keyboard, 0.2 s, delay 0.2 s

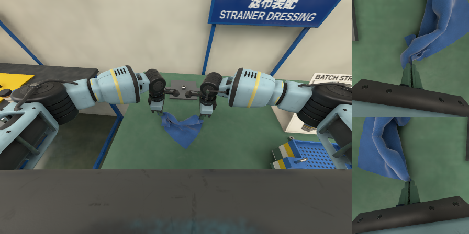R 136 498 359, 0 100 0, 9 -1 100, 2. L -81 498 381, 1 100 1, -9 1 -100, 2. Base. Head 0 54. Camera 568, 0 81 58, 100 0 0

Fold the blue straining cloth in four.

R> d1 f5 w4 L> d1 f5 w3
